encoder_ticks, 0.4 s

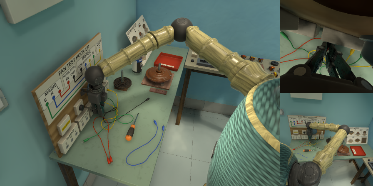R joints 100 32 70 98 -87 -75 53, 775 -77 68, 5 -3 -100, 20 -98 4, 9. Torso joints 528. Camera 234 491 835, 36 -67 -65, -87 -49 2
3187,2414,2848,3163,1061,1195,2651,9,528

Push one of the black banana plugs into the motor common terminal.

3187,2415,2849,3163,1063,1198,2648,20,528
